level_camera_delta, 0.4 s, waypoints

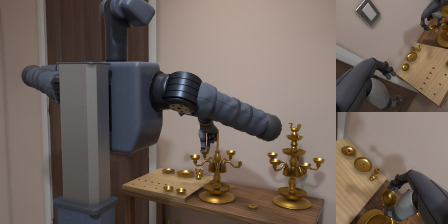R 163 339 1493, -1 100 -1, 31 2 95, 37, tips 16 20 124, 24 72 126, 7 72 125, -10 43 56, -22 42 51. L -175 186 1587, 0 100 0, -84 0 -54, 47, tips 15 -16 124, 24 -78 126, 7 -77 125, -10 -40 66, -22 -39 59. Base. Camera 529, 0 12 99, 100 0 0

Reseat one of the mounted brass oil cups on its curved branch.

R500500500499500499508t500496500i500504500m500504500r500499500l501500500 L500500500500500500499i500500500m500500500r500501499l500500500 B500500500
